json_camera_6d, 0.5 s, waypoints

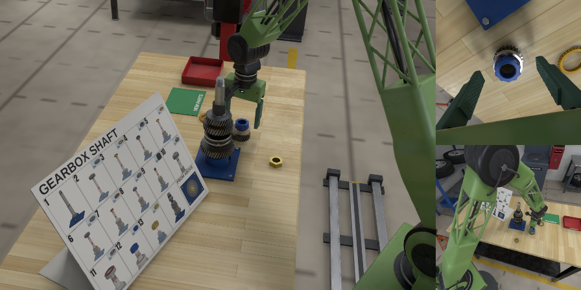R 71 -74 1500, -5 80 59, -91 -28 31, 86. Base. Camera 1772, 4 -80 -60
{"arm": {"position": [0.071, -0.074, 1.500], "rotation": [-0.415, 0.523, -0.744, -0.909, -0.281, 0.309], "gripper": 0.086}, "base": [0.000, 0.000, 0.000]}

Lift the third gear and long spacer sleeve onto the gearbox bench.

{"arm": {"position": [0.055, -0.153, 1.408], "rotation": [-0.318, -0.025, -0.948, -0.908, -0.279, 0.313], "gripper": 0.086}, "base": [0.000, 0.000, 0.000]}
